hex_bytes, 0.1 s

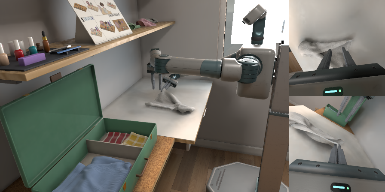R 107 666 1717, -54 30 -79, -82 -38 42, 3. L 57 579 1569, 0 100 -1, -89 0 46, 43. Base. Camera 738, -2 38 93, 100 7 0

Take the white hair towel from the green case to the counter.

800800800800800800FF280983480E8028018C2AFC800800800
